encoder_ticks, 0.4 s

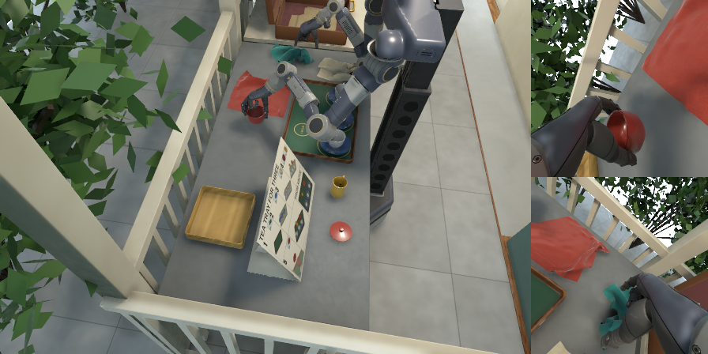R joints 10 -1 19 131 17 -96 -21, 362 -287 151, 0 0 -100, 100 0 0, 62, tips 15 -6 124, 15 99 125, 6 44 74, -10 40 66, -21 39 60. L joints 34 49 -84 92 6 -86 40, 539 167 99, 3 43 -90, -100 9 0, 74, tips 15 -1 126, 24 -91 126, 6 -90 125, -10 -42 56, -22 -42 51. Torso joints 630. Base. Camera 321 1305 1270, 9 -57 -82, -99 -15 0
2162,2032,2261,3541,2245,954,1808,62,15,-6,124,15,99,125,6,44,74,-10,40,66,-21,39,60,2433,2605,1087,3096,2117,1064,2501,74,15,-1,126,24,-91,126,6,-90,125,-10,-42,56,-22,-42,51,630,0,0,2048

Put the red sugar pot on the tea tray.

2162,2032,2261,3541,2245,955,1808,62,15,-6,124,15,98,125,6,44,73,-10,40,65,-22,39,59,2403,2568,1015,3206,2088,1031,2499,60,16,-15,127,23,-80,126,7,-84,124,-10,-42,57,-22,-42,51,630,0,0,2048
